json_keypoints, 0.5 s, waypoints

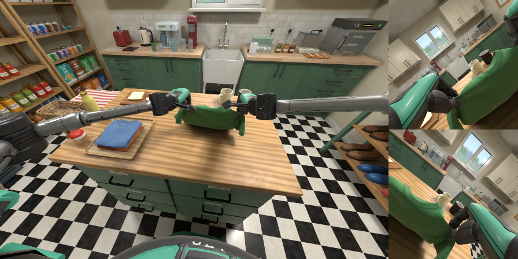R 586 -118 1065, 35 1 -94, 94 3 35, 0, tips 15 39 125, 22 50 126, 7 48 126, -13 47 121, -28 49 109. L 600 121 1067, 47 -11 -88, -86 19 -48, 0, tips 15 -37 126, 22 -52 126, 3 -51 126, -13 -47 122, -28 -49 109. Base. Head 9 43. Camera 95 13 1419, 70 11 -70, 15 -99 0
{"right": {"points": [543.8, -119.5, 1177.0, 576.2, -118.3, 1061.0, 595.0, -117.7, 1068.0], "thumb": [15.5, 38.8, 124.5], "index": [21.5, 50.1, 125.6], "middle": [7.2, 48.2, 126.0], "ring": [-12.8, 46.7, 121.4], "little": [-28.0, 48.8, 108.7]}, "left": {"points": [543.8, 134.3, 1172.2, 591.5, 122.6, 1062.2, 608.6, 118.8, 1071.9], "thumb": [15.4, -37.2, 125.9], "index": [21.9, -51.7, 126.1], "middle": [2.8, -51.4, 125.8], "ring": [-13.0, -47.2, 122.0], "little": [-27.9, -49.4, 109.1]}, "base": [0.0, 0.0, 0.000], "head": [0.150, 0.750]}

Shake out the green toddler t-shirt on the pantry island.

{"right": {"points": [480.1, -117.4, 1119.4, 505.3, -118.2, 1001.6, 524.5, -119.1, 1007.4], "thumb": [19.2, 73.7, 106.3], "index": [18.8, 30.2, 115.6], "middle": [4.8, 37.3, 119.4], "ring": [-12.7, 47.4, 121.2], "little": [-27.9, 49.2, 108.7]}, "left": {"points": [473.7, 133.7, 1112.5, 520.8, 122.0, 1002.3, 537.9, 118.2, 1011.8], "thumb": [19.9, -76.8, 106.2], "index": [18.5, -29.5, 116.0], "middle": [4.6, -41.1, 120.4], "ring": [-12.8, -47.7, 121.8], "little": [-27.8, -50.1, 109.1]}, "base": [0.5, 0.0, 0.000]}
